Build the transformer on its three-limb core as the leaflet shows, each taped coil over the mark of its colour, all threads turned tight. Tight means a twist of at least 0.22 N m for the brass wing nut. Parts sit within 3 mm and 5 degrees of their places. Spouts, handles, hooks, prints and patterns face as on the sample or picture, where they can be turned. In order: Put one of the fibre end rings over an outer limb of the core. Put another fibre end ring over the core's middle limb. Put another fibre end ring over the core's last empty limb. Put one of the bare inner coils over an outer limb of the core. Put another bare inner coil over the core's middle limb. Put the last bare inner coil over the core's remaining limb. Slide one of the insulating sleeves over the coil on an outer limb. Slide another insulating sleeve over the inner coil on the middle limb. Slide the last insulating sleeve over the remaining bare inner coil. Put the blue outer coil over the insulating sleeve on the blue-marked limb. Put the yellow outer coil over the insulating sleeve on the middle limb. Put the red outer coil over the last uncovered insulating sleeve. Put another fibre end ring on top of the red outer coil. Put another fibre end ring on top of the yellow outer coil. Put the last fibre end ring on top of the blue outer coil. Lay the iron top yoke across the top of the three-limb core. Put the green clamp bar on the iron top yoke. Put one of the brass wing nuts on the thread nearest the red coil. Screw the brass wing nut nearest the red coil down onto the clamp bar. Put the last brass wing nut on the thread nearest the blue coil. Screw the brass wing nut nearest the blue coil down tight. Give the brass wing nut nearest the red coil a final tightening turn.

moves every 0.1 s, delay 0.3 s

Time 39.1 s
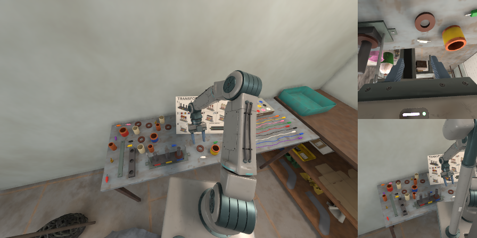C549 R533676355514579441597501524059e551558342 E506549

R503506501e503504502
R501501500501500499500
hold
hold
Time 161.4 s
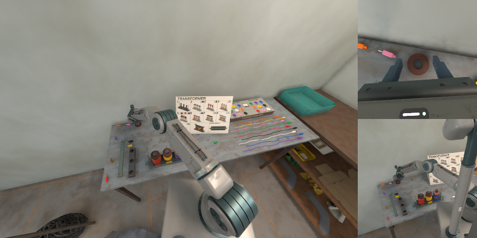C549 R410697418476585546589500546066e483603341 E506549

hold
hold
hold
R500500500500501500484
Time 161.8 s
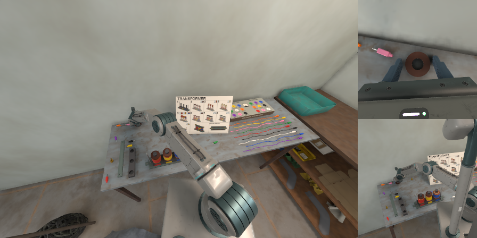C549 R410701419476585546589500546066e482606341 E506549

hold
hold
hold
R501496500
R502488499500500500494
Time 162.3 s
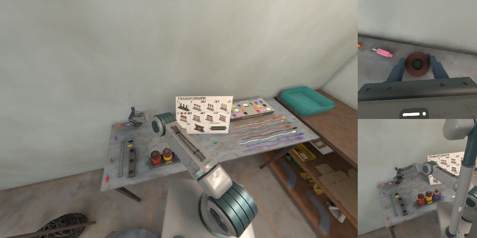C549 R410701419476585546589500546055e482607341 E506549

R507479494500503500500
R516472486500508500500
R527472478500514500500
R536477472500518500500e493443474
R542483468500520499500e490450470
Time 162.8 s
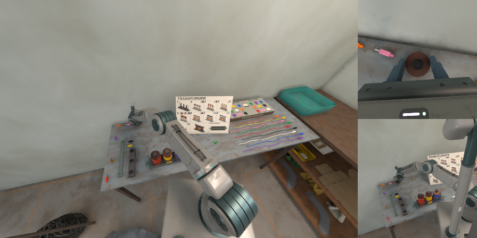C549 R411697418477585547589500545054e482601341 E506549

R543486467500521499500
R543486467500521499500
R543486466499522500500
R543485466499522500500
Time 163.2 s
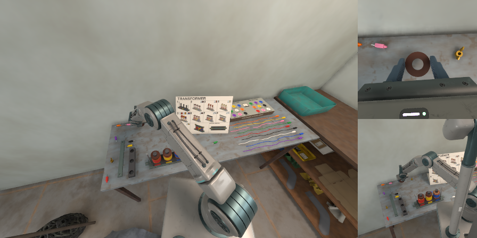C549 R424688408487585551597500524054e479580331 E506549

R543485466500521500500
R542486466500521499500
R542486465499521499500
R542486465499521499500
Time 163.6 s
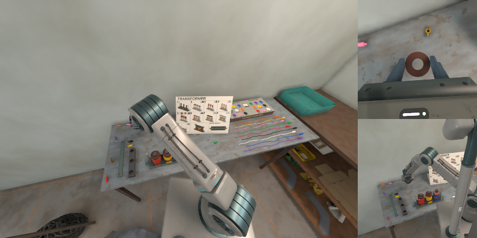C549 R441682394502585552600501495054e476565318 E506549

R542486465500521499500
R542486465500521500500
R542486465499521500500
R542485465499521500500e516479486
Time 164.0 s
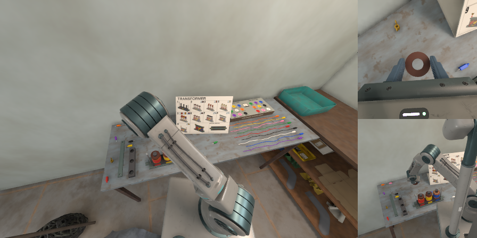C549 R457676381517585549594501467054e476555306 E506549

R541485465499521499500e517480487
R541486464500521499500e517481487
R541487464500521499500e517481487
R540488465500520500500e517483488
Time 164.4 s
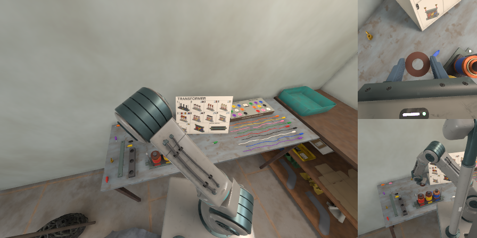C549 R474670367530586542581501441054e481546298 E506549

R537489468499519500500e517484489
R531491473499516500500
R522493481499512499500
R513496489500507499500
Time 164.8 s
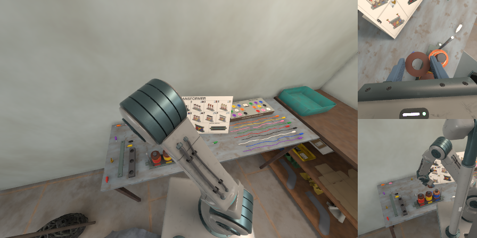C549 R490664352541585533561501421054e488538293 E506549

hold
R501500499
hold
hold
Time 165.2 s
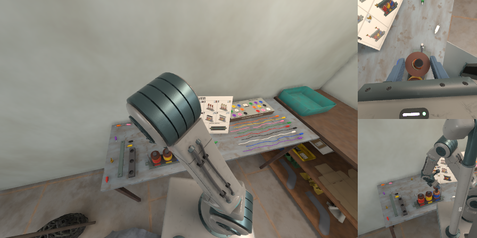C549 R500661344546585524546500411054e492535290 E506549

R500506500
R501512501
R501516501
R500515500
R500513500
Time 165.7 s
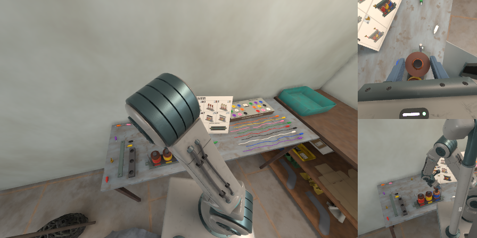C549 R500663344546585524546500411054e492535290 E506549

R500511500
R500512500
R500513500
R500514500
